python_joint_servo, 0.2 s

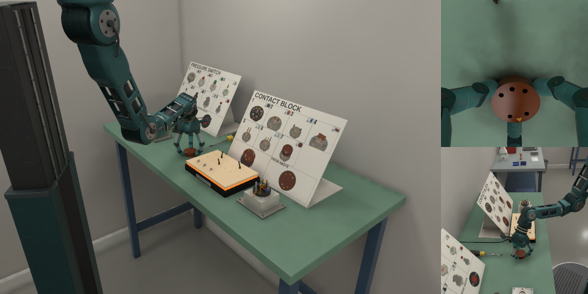R joints -56 15 83 20 -63 149, 304 392 17, 0 0 -100, -11 -99 0, 47, tips 0 -30 152, 28 16 152, -28 16 152. Torso joints 811. Base. Camera 288 -900 650, 10 90 -43, 99 -11 -1
arm.servo_j([-0.978, 0.264, 1.451, 0.344, -1.098, 2.595])
arm.gripper.move(0.047)
arm.move_thumb(0.000, -0.030, 0.152)
arm.move_index(0.028, 0.016, 0.152)
arm.move_middle(-0.028, 0.016, 0.152)
torso.move(0.811)
base.move(0.000, 0.000, 0.000)

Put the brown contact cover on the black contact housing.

arm.servo_j([-0.979, 0.265, 1.491, 0.337, -1.136, 2.610])
arm.gripper.move(0.032)
arm.move_thumb(0.000, -0.009, 0.143)
arm.move_index(0.002, 0.001, 0.139)
arm.move_middle(-0.003, 0.002, 0.140)
